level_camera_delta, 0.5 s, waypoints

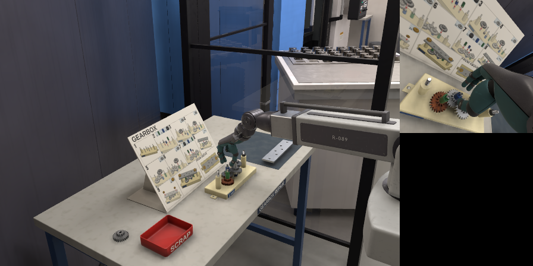R 86 681 1303, 0 100 0, -71 0 70, 27, tips 15 26 122, 24 69 122, 6 69 123, -9 31 79, -18 32 70. Base. Camera 778, -1 39 92, 100 3 0

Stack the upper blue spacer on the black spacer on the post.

R501525500t500500500i500500500m500499500r500500500l500500500 B500500500
